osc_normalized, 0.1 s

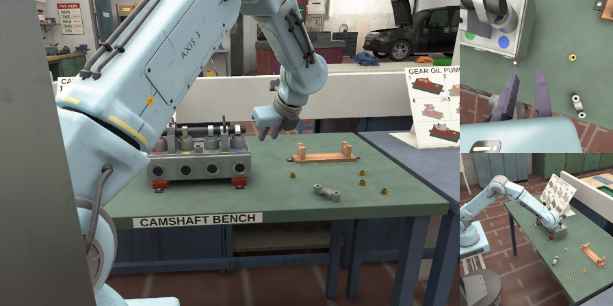R 610 -315 145, 48 24 -85, 41 -91 -3, 26. Base. Camera -208 -170 395, 94 -4 -34, -5 -100 -2

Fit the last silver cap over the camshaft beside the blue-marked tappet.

[-0.043, -0.116, -0.071, 0.002, -0.028, 0.043, 0.27, 0.000, 0.000, 0.000]
